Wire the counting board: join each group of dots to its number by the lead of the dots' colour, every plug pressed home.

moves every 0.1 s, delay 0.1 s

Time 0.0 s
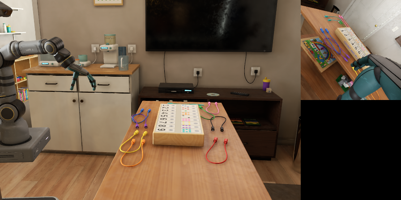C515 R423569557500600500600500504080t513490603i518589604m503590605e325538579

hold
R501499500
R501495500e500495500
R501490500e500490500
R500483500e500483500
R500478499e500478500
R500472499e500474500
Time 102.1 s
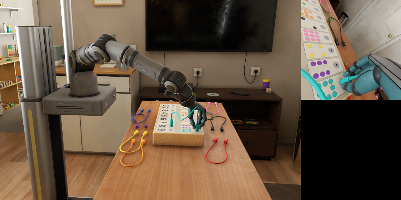C515 R544597510500600500591500541010t512529604i521550606m506552606e455523528

R499480501t501492500i499510499m500510498
R497468502i499507500m499508499
R493460504m499502500
R488454506t500498500m500499500
R485451508m500498500
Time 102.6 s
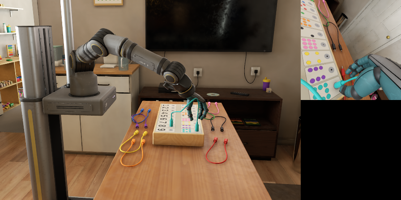C515 R542585511500600500591500541027t513520604i520560605m505561605e452515529

R486452509
R488455508
R491460506
R494466504
R496476502
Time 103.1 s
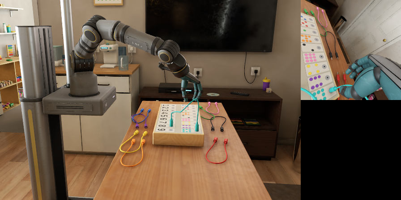C515 R538569514500600500591500541027t512520604i520560605m505560605e446505532

hold
hold
hold
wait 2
Rt500497501i499504501m500496498
Rt500488502i498514502m499486489
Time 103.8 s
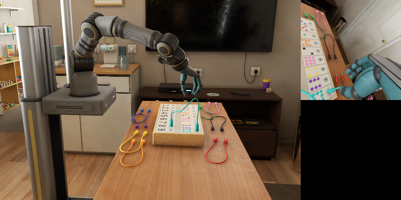C515 R537565514500600500591500541028t512519604i520560606m505559605e445503534

Rt500478501i495523500m499480475
Rt500475498i494524497m500482464
Rt501481497
hold
Rm500499495
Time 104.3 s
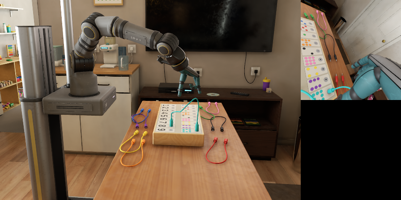C515 R537565514500600500591500541058t513491604i514588604m505536566e445503534

Rm500500496
Rt500499500m500501497
Rt499502501i499498501
R504499507502501501500t499511501i499489501
R511498518506503502500t500511501i500484501
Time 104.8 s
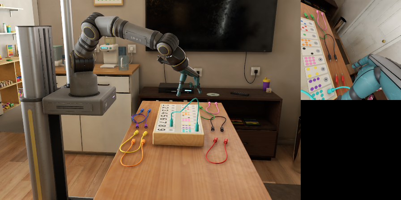C515 R537565514500600500591500541059t513491604i513588604m505537563e445503534

R519497532510506504500t500513500i500489500
R525496543514509505500t500511500i500491500
R529495550516511506500t500513500i500489500
R531495553518512506500t500514500i500487500
R531495555518512505500t500508500i500493500
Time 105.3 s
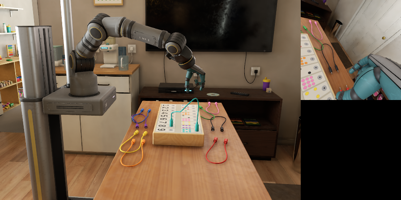C515 R545563529495599516595500532029t513510605i513567605m505537563e451503537

R531495556519512505500t500505499i500495499m500500499
R531495555518511504500t500498500i500498500m500499500
R531495554518511503500t500502500i500497500m500499500
R529496551518511502500t500503500i500497500m500500501
R527496548517511502500t501513498i501488498m500500498
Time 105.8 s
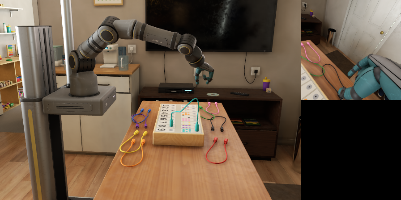C515 R558561553493590543599500515017t513517604i513559605m505536562e461506543

R523497543515509501500t500501500i500499500m500501500
R521497537513508501500t501507499i501493499m500500499
R517498531511507500500t499496501i499506501m500500501
R514498526509506500500m500500501
R510498518506504500500
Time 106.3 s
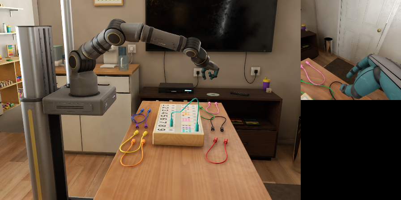C515 R566560568497581558600500504011t513523604i513555605m505536562e465509546

R505498511t500498500
R502499504
hold
hold
hold
B500505500
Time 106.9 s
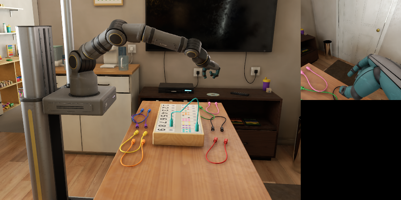C515 R568560572499579561600500502016t513520604i513559605m505536562e466509547

B499516499
B499532499
B498547499
B498557499
B498561498
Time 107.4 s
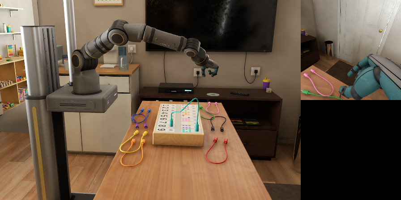C515 R569560585499579561600500501016t513519604i513559605m505536562e467509558

B498558498
B498550498
B499537499
B500521499
hold
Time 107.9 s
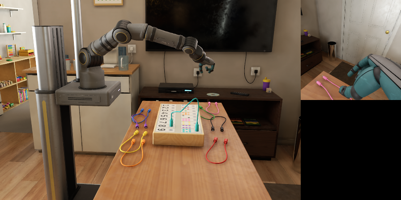C515 R571560609499579561600500501016t513519604i513559605m505536562e468509584

hold
hold
hold
hold
hold
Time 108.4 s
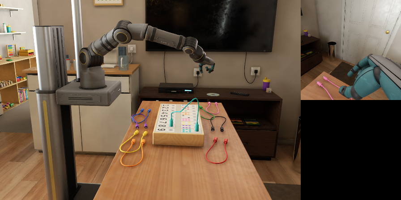C515 R571560609499579561600500501016t513519604i513559605m505536562e468509586

R501501501
R504508509503502500500
R509516518506504500500
R515526529510506500500
R519533536512507499500
R521539540513508499500
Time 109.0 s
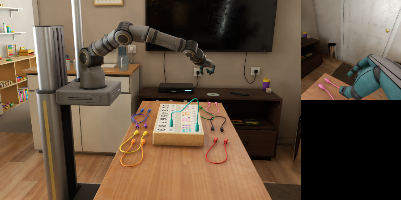C515 R574565615502575566600500497016t513519604i513559605m505536562e471513586

R520544540513508498500
R518549535512508499500
R514554529510507498500
R511558522507505499500
R508559517505504499500
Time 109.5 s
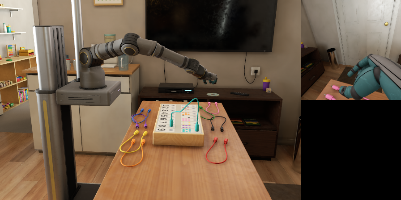C515 R581581629509564576599500488016t513519604i513559605m505536562e477525587

R506556515504503499500
R505551516503502499500
R505542518
R504534520501501500500
R504525521
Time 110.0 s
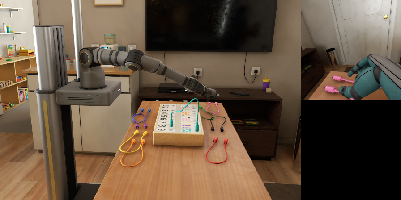C515 R584602636512559580599500484016t513519604i513559605m505536562e481544591

R503518519
R503510513
hold
hold
hold
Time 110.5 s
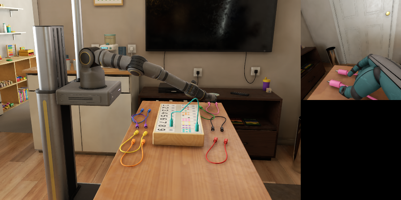C515 R585610643513559580599500484016t513519604i513559605m505536562e483550597

hold
R500503506500501500500
R501507512
R502510516499501500500
R503511516
R503509514499501500500
